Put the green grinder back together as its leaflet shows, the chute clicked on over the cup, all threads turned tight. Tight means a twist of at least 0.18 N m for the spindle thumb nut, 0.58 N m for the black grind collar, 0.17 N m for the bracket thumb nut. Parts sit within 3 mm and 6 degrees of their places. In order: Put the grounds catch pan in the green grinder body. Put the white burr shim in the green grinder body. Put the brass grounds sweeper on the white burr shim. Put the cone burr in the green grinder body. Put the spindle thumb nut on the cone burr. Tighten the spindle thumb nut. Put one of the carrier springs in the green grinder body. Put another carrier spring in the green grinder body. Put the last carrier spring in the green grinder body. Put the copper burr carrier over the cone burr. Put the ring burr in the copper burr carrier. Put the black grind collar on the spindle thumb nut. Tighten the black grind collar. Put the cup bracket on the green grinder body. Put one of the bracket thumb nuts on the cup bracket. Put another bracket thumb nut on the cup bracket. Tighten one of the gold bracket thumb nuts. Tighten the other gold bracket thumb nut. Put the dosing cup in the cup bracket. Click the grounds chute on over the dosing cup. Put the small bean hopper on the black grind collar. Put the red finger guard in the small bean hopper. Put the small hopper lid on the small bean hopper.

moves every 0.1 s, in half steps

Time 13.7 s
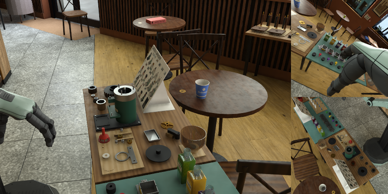C529 R410620407500600500599500512115t519487648i527625649m505626650r484626645e348605466

hold
Rm500498500
Ri497500500m500477498r500488501
Ri495500500m501448482r500451492
Ri493500499m502435455r502429465
Rm502451449r503438437
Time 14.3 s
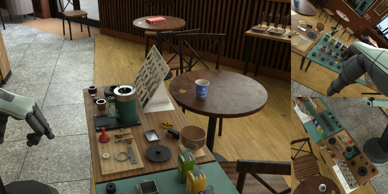C529 R410620407500600500599500512087t519487648i521623649m506564620r484564626e348605466

Rm502478463r503470443
hold
Rm501498492r500500491
Rm500500494r500500498
B504500500
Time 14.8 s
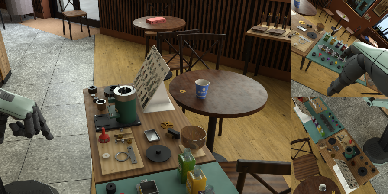C529 R410620407500600500599500512080t520487647i520621650m508552591r486548580e348605466

B513500500
B526500500
B537500500
B546500500
B552500499
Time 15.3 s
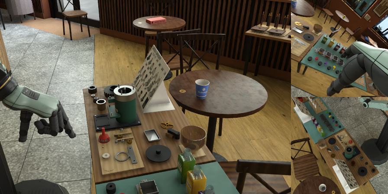C529 R429620410500600500599500512080t520487647i520621650m508553590r486548580e364605468

B554500499
B552500499
B547500500
B539500500
B528500500
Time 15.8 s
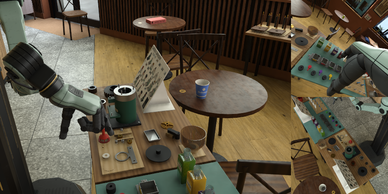C529 R454621412500600500599500512080t520487647i520621650m508553590r486548580e390605471

B516500500
hold
hold
hold
hold
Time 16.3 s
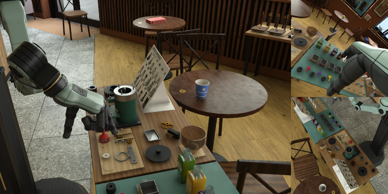C529 R455620413500600500599500512080t520487647i520621650m508553590r486548580e394605472

hold
hold
hold
hold
R504508517500506500500t500503501i500498500
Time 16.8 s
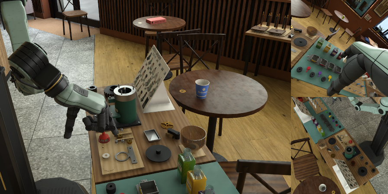C529 R456620413500600500599500511080t519487647i520621650m508553590r486548580e394605472

R514522538500512500500t500505501i500497500
R525540566500518500500t500504501
R531554587500526500500t500504501
R533564598500530500500t500504501
R535566603500532500500t500514503i500494501m500500497r500500497
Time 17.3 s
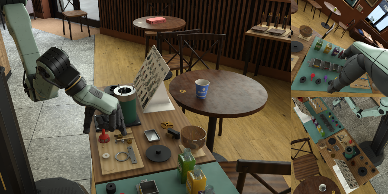C529 R464634434500600500599500488069t520494649i520612652m508553590r486548580e394623489

R535568603500532500500t500502500i499506498m500499500r501500500
R535570603500532500500t500505501i500502500m500500499r500500499
R535570603500532500500t500514501i500492501m500500498r500501498
R537568604500530500500t501530501i501474501m500500496r500500496
R537568604500530500500t501527500i501474501m500500496
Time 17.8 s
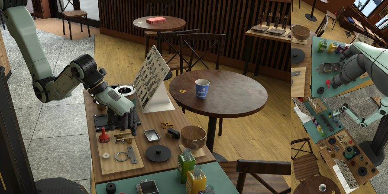C529 R474653463500600500591500458035t520518652i520594654m508552586r487549576e391640517

R535568603500532500500t499482497i499520496m500500503r500499503
R535568603500532500500t499475498i499525497r500500504
R535568603500532500500t499496497i499503496m500500503
R535568603501532498500t500509498i500488498m500500501
R535568603501532498500t500508499i500492499m500500501
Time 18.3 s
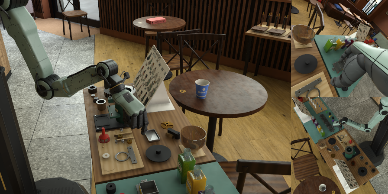C529 R484672491500600500574500432042t519514649i520598650m508552589r487548579e385647537

R537568604500532500500t500495499i500506499
R537570604500532500500t500490500i500510500
R537568604501530498500t500489500i500511500
R536568601501530498500t500488500i500511500
R536568601502532501500t500490500i500510500
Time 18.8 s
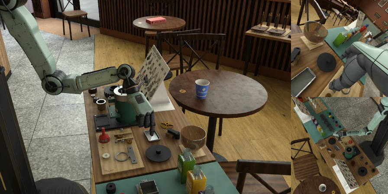C529 R494691520500600499550499413064t519499649i519613650m508552590r487548579e388646547

R536566601502532501500i500506500
R533560594501530498500
R528552579501524498500
R517542548502514501500
R505530519502506501500
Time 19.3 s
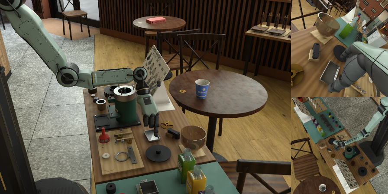C529 R501706540499600499530499405071t519495649i519618650m508552590r487548579e402640555

R500516504
hold
hold
R500516500
R500532500
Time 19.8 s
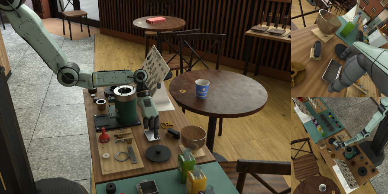C529 R501709540500600500530500405071t519495649i519618650m508552590r487548579e403640556

R500540500
R502538501501500498500
R500528500
R500518500
hold
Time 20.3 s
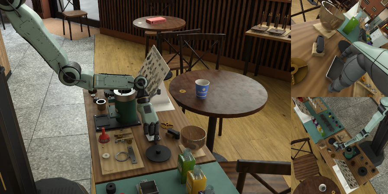C529 R501717540500600500530500405071t519495649i519618650m508552590r487548579e405639556

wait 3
Rt500503500i500497500
Rt500504500i500496500
Rt500504500i500496500
Rt500504500i500496500
Rt500504500i500496500
Rt500504500i500496500
Rt500504500i500496500
Rt500501500i500496500
Rt500504500m500500499
Rt500513501i501488501m500500497r500500497
